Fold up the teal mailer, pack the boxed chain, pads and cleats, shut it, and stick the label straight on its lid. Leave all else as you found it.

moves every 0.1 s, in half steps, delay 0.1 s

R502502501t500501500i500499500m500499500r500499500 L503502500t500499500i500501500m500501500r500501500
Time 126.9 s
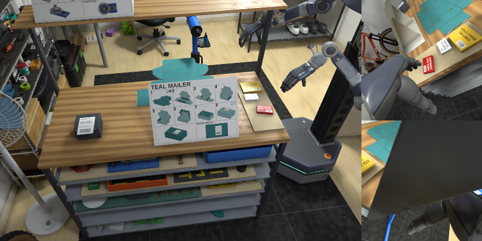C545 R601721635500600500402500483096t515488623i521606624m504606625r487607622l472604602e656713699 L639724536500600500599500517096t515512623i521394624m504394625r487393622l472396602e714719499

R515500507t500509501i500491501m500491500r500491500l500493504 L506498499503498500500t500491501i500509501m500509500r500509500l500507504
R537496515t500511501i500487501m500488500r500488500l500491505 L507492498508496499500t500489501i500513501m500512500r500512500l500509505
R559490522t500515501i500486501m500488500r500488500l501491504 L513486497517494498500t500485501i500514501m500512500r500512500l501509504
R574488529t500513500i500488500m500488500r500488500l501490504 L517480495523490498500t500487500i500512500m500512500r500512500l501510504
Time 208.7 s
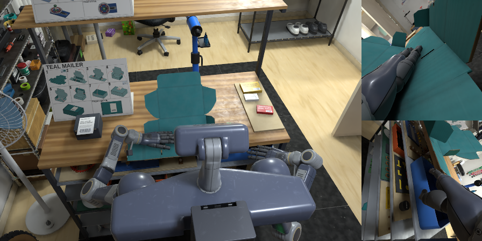C545 R598777452493594533410479539062t520572607i527643597m504656599r482645598l461624585e597773370 L470776475541591506410541487030t556396574i527357597m504347602r482355598l460375583e410747398

hold
hold
R483502505e490506510 Li499507508
R468504508e473512517
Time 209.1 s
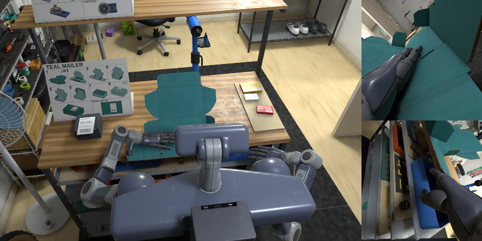C545 R598777452493594533410480539061t520572607i527643597m504653602r482645598l461624585e596774371 L470776475541591507410541487030t556396574i527357597m504347602r482355597l460375583e410747398

R461504507e468514518
R461504507500502500500e470512517 Li500506507m501512512
R462504508e477508512 Li500506506
R467498506
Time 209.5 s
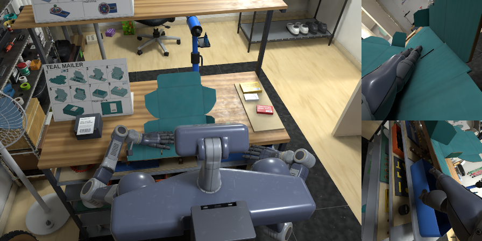C545 R590778453493594533410480539061t520572607i527643597m504653602r482645598l461624584e589776373 L470776475541591506410541487030t556396574i527356597m504346601r482355597l460375583e410747398

R482474503498500499500 Li500507507m500513513
R497452503497498495500r501501499 Lr500505505
R504444514498494493500e592464523 Li500508508
R503446528498490493500r501502498e597454535
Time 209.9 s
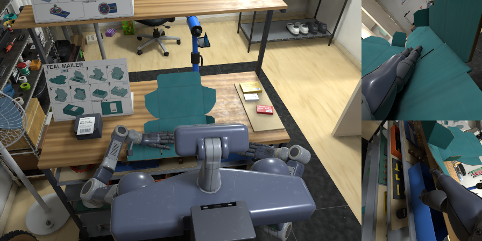C545 R586772454495595532410482540061t520572607i527643597m504653602r482644598l461624584e593775375 L470776475541591506410541487030t556396574i527356596m504346601r482355597l460375583e410747398

R498448537497486495500r500501499e589446552
R494450542495484496500m499501500 Lm501513513r500505505
R490454544493482499500m498500501r499499501
R486456545489482501500m498501500 Lr500505506
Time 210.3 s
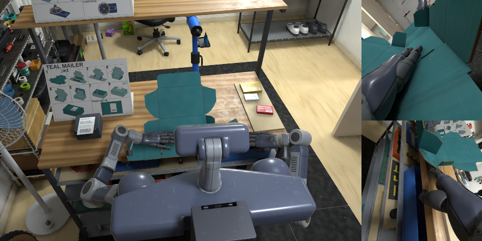C545 R586759463496596528405488529061t520572607i527643597m505653602r483646596l461624584e614761389 L470776475541591507410541487030t556396574i527357597m504346602r482356597l460375583e410747398

R483458546487482503500
R478458546486480504500i500501498m500503496 Lm500512512
R471456538485478503500i500502498m502504495e532420575 Lr500505505
R463456529483476502500i500501499e528412570
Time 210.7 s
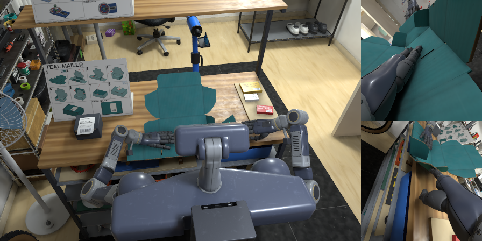C545 R583750471491598518402488518060t520572607i527643597m503652604r482645597l461624584e620751402 L470776475541591507410541487030t556396574i527357597m505346602r482355598l460375583e410747398

R457458522480474499500m502504494e517410568
R451460516481476498500i500499501m501504494e507412565
R445464507488486496500m500504494e498434550 Lm500512511r500504505
R443472497495494493500m498504494e491460536 Li499507508
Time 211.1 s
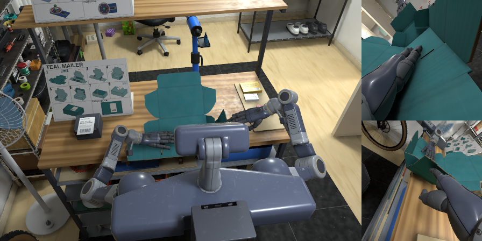C545 R573741476490599502401490500062t520572607i527644596m506654602r482645597l461624584e624732417 L470776475541591507410541487030t556396574i527357597m505346602r482355598l460375583e410747398

R439478492499498494500m497504494
R437484492501500496500m497504494 Li499507508m500512512r500504504
R434490493501500493500m497504494 Li499506507r500503504
R434496493502500491500m499504494 Li500506506m500513512r500504504
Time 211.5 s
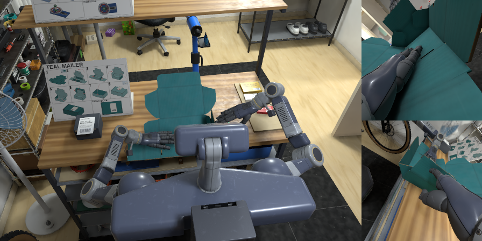C545 R559735475495600499400495498062t520572607i527644597m503654601r482645597l461625584e620726426 L470776475541591507410541487030t556396574i527356597m504346601r482355597l460375583e410747398

R434504493500500490500m501504494e478480531 Lr500504504
R434508493500500490500m503504494e478476531 Li500507507m500513513
R434516493500500490500m505504494 Li499507507r500505505
R444520493500500490500m506504494 Li499508508m500513513
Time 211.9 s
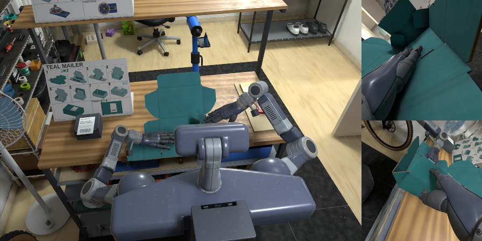C545 R545735474503600500400503498062t520572607i527644597m504654601r482645597l461625583e614723432 L470776475541591507410541487030t556396574i527356596m504346601r482355597l460375583e410747398

R503504500500500500500
R565484506500500510500
R595474507501500511500m500504494e538496466 Lm500514513
R595468507499498507500m496504494l500501499e536480472
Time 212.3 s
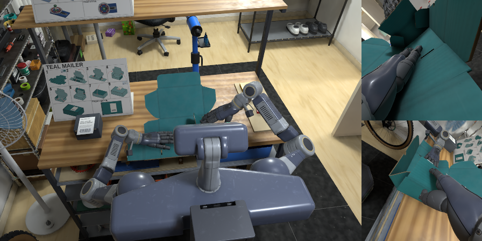C545 R549734474501600500400501499063t520572607i527644597m508656598r482645597l461625583e618724428 L470776475541591506410541487030t556396574i526356597m504346601r482355597l460375583e410747398

R589462508m492504494e533458478 Li500507508
R585458507500498497500m491504494e539432475
R583456506m496502496e538420472
R577460506500498497500m502498503e530422473 Li500507507
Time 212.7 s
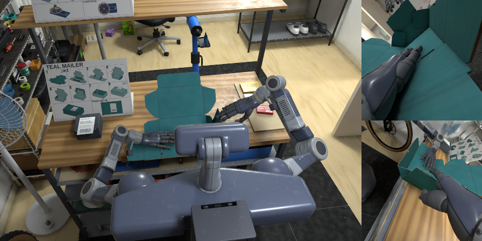C545 R566726475499600500400499497064t520572607i527644597m501659594r482645597l461626582e624716424 L470776475541591507410541487030t556396574i527356597m504347602r482355597l460375583e410747398

R549476504m505494508l500500501e514450486
Rm504494508e505476494 Lm501513513
R499502502m502496505l500499501 Li500507507
Rl501498502 L497524497
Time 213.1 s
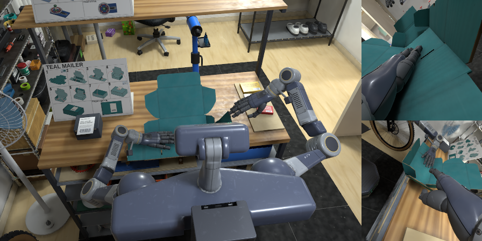C545 R577720476500600499400500496062t520572607i527644597m504654601r482645597l461625583e629706419 L470776475541591507410541487030t556396574i527356597m504346602r482355597l460375583e410747398

R493502499t499485509i498483516m500474520r503475519l505486514 L497518497
R470502499t499449517i494445529m500438524r505440524l510466524 L497494497
R443502500t498445515i495445525m500442520l509468521 L494468498e480462512
R419502498500498500500t497460508i497462511m500463506 L471456494497498513500m500512511r500501502
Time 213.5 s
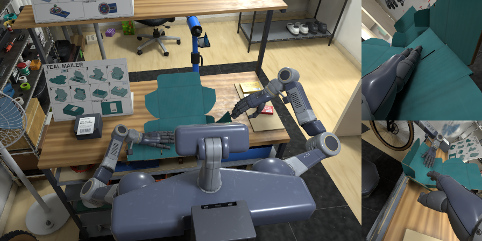C545 R575720476500600499400500496054t519556617i524624614m504626621r485618616l466610597e628706420 L470774475539592506409540487027t556396574i527359599m504349605r482357600l460375583e409747398

R402500497t496479501i499485501m500483499r501490500l502491503 L445456489497498513500i500497497m500506505r500497497
R396500495502498501500t498489500l501495501e463486545 L423468484497496513500i500494494m500493493r500496496
R397500496503498500500e460484542 L413478483497496513500i500494494m500488488
R399502498t500497500e452482546 L410482484497496513500m500489489
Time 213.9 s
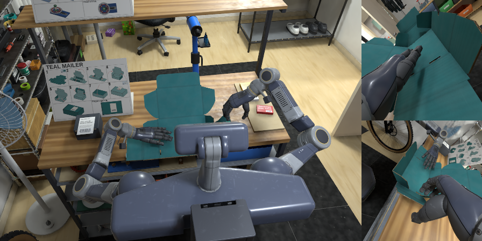C545 R555720477500600499400500495056t516513625i521584625m504585626r488584621l471587609e622705428 L459766473531595505406532485022t556396575i527360600m505358613r482356599l460375583e404739397

R399504500500498500500t499499500e447482547 L409484485497498513500
R399502500e443482544 L409486485497498513500
R400504499e440484542 L410484486498496512500
R406520498502498501500e441492537 L411484489497496513500
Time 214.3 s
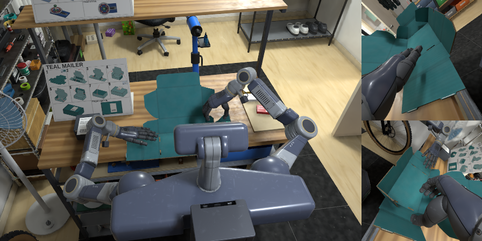C545 R529720477501600499400501493058t515510625i521583625m504584625r488584621l472586609e608702440 L436762470521598503404521482029t556396574i527357597m505347602r482355598l460375583e397731392

R419540498 L415484500497496516500
R448568497 L437488534496492517500e501448537
R478592498 L463492568496490517500e517444568
R497602500 L485504585496492517500e535450587
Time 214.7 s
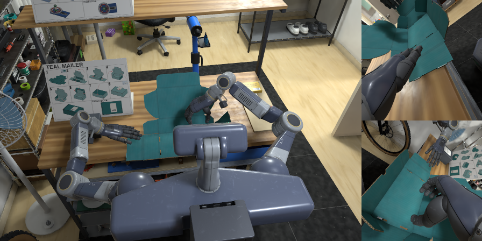C545 R514731477501600500400501493058t515510625i521583625m504584625r488584621l472586609e601707443 L419758474510599502403510476029t556396574i527357597m505347602r482355598l460375583e397722399

R503604500 L499516590497492513500e550462594
R500598497 L507528586498490512500e559474589
R498586496 L510534573498488509500e562482573
R501560496 L508524540e541488544
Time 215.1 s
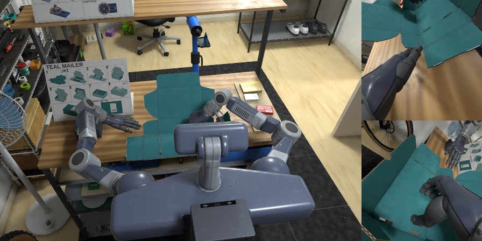C545 R513753477501600500400501493058t515510625i521583625m504584625r488584621l472586609e603719441 L418762493501600499405501470029t556396574i527357597m505347602r482355598l460375583e409716417

R503536497 L506510512e517492517
R500522497
R503524497 L503502497502500501500
R503526497
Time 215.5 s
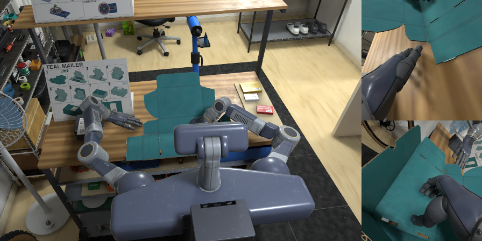C545 R513759477500600501400500493058t515509624i521582625m504582625r488584621l472586609e603721441 L419764497500600499405500468029t556396574i527357597m505347602r482355598l460375583e410715418

Ri500502501m500502501 L502504501
Rt501502500
hold
R504526498t501503500m500503501
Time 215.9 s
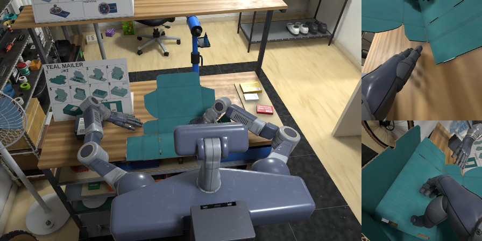C545 R513759477500600501400500493058t514509624i521582625m504582625r488584621l472586609e603721441 L419764497500600499405500467029t556396574i527357597m505347602r482355598l460375583e411716419

Ri501503501
Rm500503501
L500502503
Rt501503500i500503500m500503501
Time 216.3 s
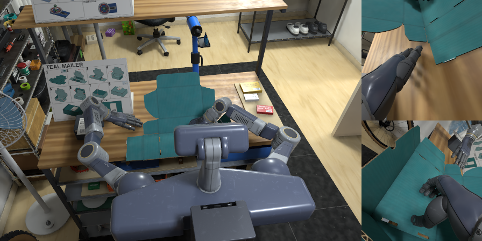C545 R513759477499600500400499493058t515509624i521582626m504583625r488584621l472586609e603722440 L419764497500600499405500467029t556396574i527357597m505347602r482355598l460375583e411716419

Ri500504500
Rt501503501m499503501
hold
Rm499504501 L512502502
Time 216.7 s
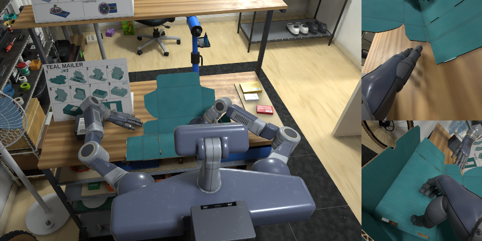C545 R513759477499600501400499493058t515510624i521583626m504583625r488584621l472586609e603721441 L419764497500600499405500467029t556396574i527357597m505347602r482355598l460375583e411715419

Rt501503500 L533502504500504500500
L548500508501506498500
L552500509501506498500
Rt501504500i501504500 L538492498500506500500
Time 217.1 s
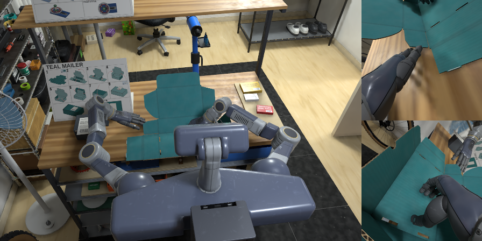C545 R513759477499600501400499493058t515510624i521583625m504583625r488584621l472586609e603721441 L426764498500600500405500470029t556396574i527357597m505347602r482355598l460375583e412717419

L515478476
L502468460
L505466455e462492458
L517468457i501500499e468490464
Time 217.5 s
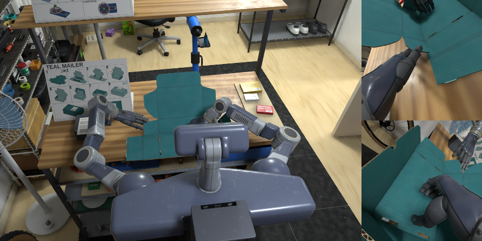C545 R513759477500600501400500493058t515510624i521583625m504583625r488584621l472586609e603721441 L430758493500600500404500472029t556396574i526357597m505347602r482355598l460375583e407717415

L530472463e476492470
L537476463
L537480461i501499499
L539486462i502499499
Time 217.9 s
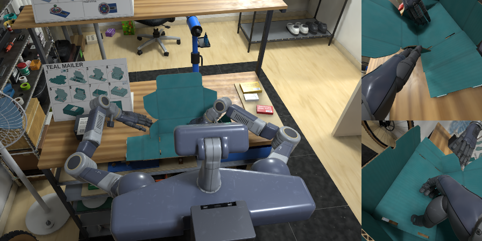C545 R513759477500600501400500493058t515510624i521583625m504583625r488584621l472586609e603721441 L436752484500600500404500472028t556396574i526358598m505347602r482355598l460375583e401717407

Rt501503501 L546494468501496498500
L554504475500492497500i500499499
Ri500504500 L555512483498490499500m502497497e496504492
Rt502504500 L553522495500488500500m501497497e500502500
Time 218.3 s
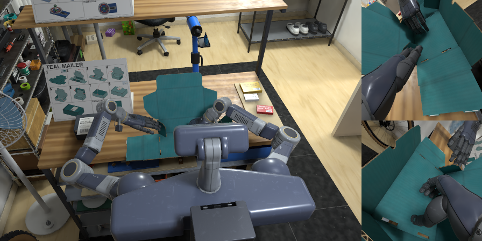C545 R513759477500600501400500493058t515510625i521583625m504583625r488584621l472586609e603721441 L448751477500600500406500467029t556396574i527357597m504347603r482355598l460375583e398720401

L552528506500486500500m501498497
L517522504500490500500m500499498
R501526498 L458508492501500498500m499500500r500501500
L416498483500506497500m499501501r500501500e482498465
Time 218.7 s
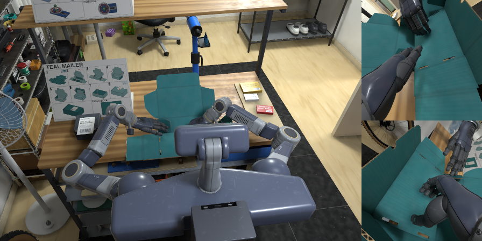C545 R514759477500600501400500493058t515511624i521584625m504584625r488584621l472586609e603721441 L450755477500600501408501461030t556396574i527357597m505345600r482355598l460375583e398722400

L404496479500508497500r500500499e481490466
L405496477501508498500m500501501r500499499e484494469
L409496475501508498500e486492470
Rm499504502 L423500461500506497500
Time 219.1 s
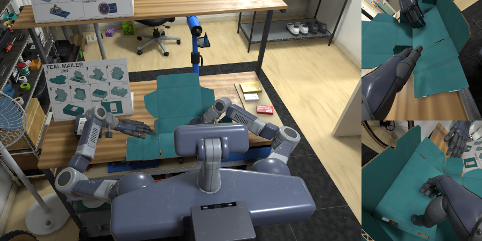C545 R513759477500600501400500493058t515510624i521584625m504584625r488584621l472586609e603721441 L432753472502600501406503466030t556396574i527357597m504347601r482355597l460375583e395722394

L442506438
L463510418500500497500
L482512411e487520415
Ri501503501 L496516407500498500500e492516411
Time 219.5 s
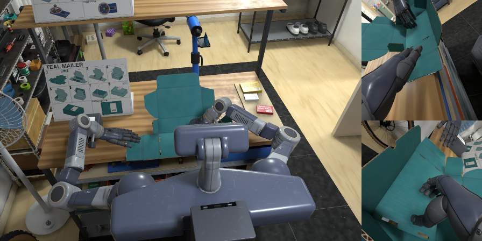C545 R513759477500600501400500493059t515510624i521584625m504583625r488584621l472586609e603721441 L421754458505600502406505467030t556396574i527357597m504347602r482355597l460375583e392725381

L503518407500496500500e500520408
L509522409498496499500
Ri500503500 L517526413
L521528414498498499500e524530416
